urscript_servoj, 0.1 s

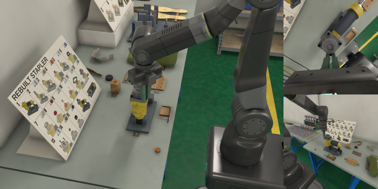R joints -6 15 103 -1 63 51, 420 -31 975, -2 -2 -100, -71 -71 2, 7. Torso joints 403. Base. Camera 261 821 1673, 15 -77 -62, -98 -20 1
servoj([-0.1031, 0.2632, 1.7980, -0.0159, 1.0969, 0.8975])
rq_move(239)
set_torso([0.403])
set_base([0.000, 0.000, 0.0000])

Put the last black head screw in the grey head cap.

rq_move(204)
